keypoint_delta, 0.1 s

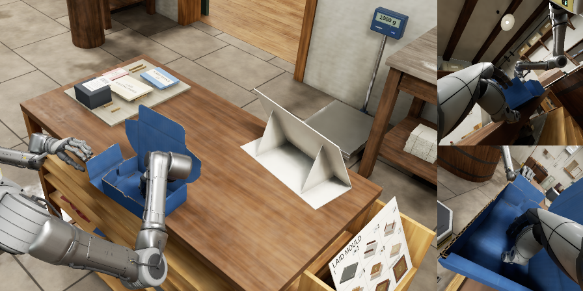R -175 1170 1154, 0 100 1, -76 0 64, 43, tips 14 21 134, 25 80 136, 7 80 136, -12 81 131. L -445 1149 1300, 80 41 -44, -36 91 20, 65, tips 12 -10 134, 25 -91 135, 7 -92 135, -11 -92 131. Base. Camera 1189, 3 63 78, 100 -5 0

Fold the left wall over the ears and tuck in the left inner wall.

R500516499496500503502500497t501506500i501506501m499501500r500499500 L527510483500498501499507502t500499500i500502500m500502500r500502500 B500500500
